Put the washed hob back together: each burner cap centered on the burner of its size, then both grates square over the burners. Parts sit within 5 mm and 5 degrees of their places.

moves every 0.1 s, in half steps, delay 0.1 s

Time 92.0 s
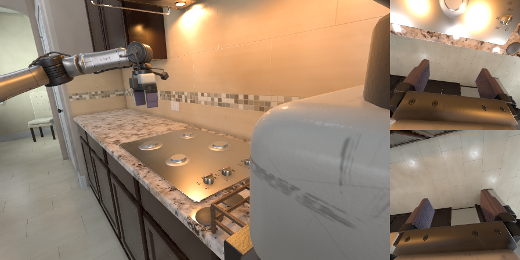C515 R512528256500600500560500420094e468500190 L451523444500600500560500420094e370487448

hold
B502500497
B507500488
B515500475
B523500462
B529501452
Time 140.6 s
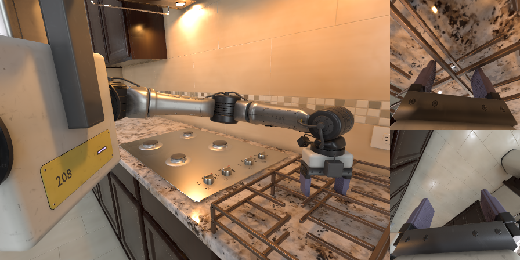C515 R495528215500600500494500400094e418500193 L574577370500600500599500486072e522529432

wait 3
L500500500500500500460
L500500500500500500460
L500500500500500500460
hold
L500500500500500500460
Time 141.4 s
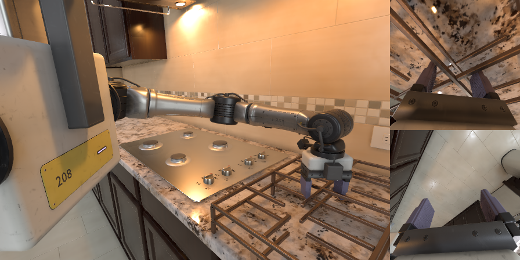C515 R495528215500600500494500400094e418500193 L574578370500600500599500486059e522529432

L500500500500500500460
L500500500500500500490
L500500500500500500490
L500490502500500500490
L498476504
L493454514
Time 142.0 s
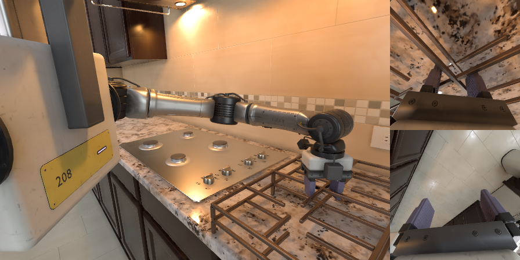C515 R495528215500600500494500400094e419501193 L574578370500600500599500486049e522529433

L488432527
L477420549
L462434570
L449456585
L444476593
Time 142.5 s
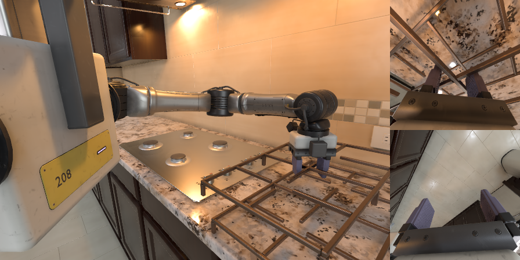C515 R495528215500600500494500400094e418500193 L566565382500600500599500486049e516523449

L444486593
L446492593
L446494593e429492580
L444496593e423488578
L444498593e420488571
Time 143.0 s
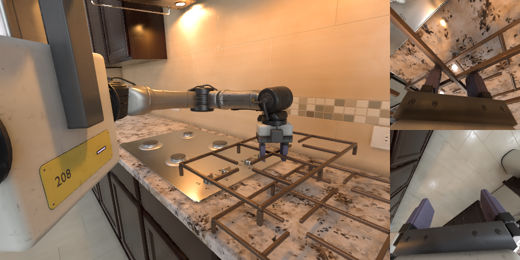C515 R495528215500600500494500400094e418500193 L551565407500600500599500485049e497522472

L444500593e414486569
L444498595e410482563
L444498595e406484557
L444496593e405484548
L444498593e401480544
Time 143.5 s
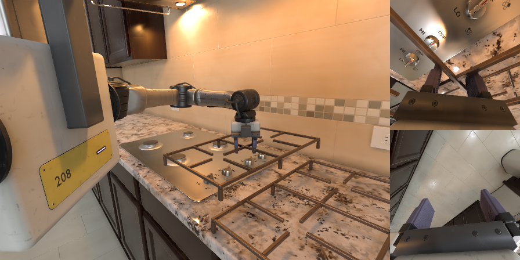C515 R495528215500600500494500400094e418500193 L534568434500600500599500485049e473519488

L444500593e404476536
L444498593
L444496593
L444498593
L444502595
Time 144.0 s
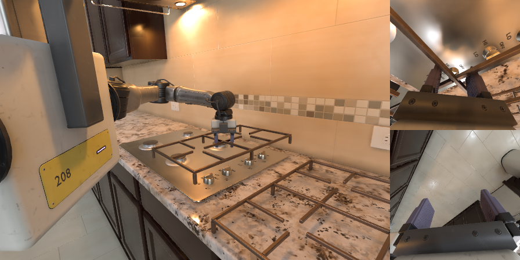C515 R495528215500600500494500400094e418500193 L520570456500600499599500485049e447513496

L444504595
L444508593
L445514589
L451520581e444488497
L460526568e460492496
